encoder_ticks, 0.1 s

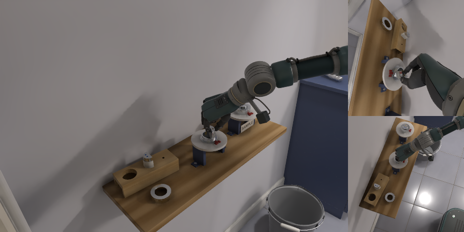R joints 94 50 -105 96 72 -36 -12, 648 -159 111, 39 -23 -89, 51 86 0, 1, tips 16 34 124, 16 57 126, 7 44 67, -9 40 59, -21 40 53. Torso joints 709. Camera 153 361 573, 69 -52 -50, -63 -77 -7
3118,2622,853,3137,2864,1637,1908,1,16,34,124,16,57,126,7,44,67,-9,40,59,-21,40,53,709

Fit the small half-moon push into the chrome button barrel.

3122,2616,861,3098,3004,1628,1747,0,16,43,122,18,46,122,7,44,64,-10,41,58,-21,41,52,709
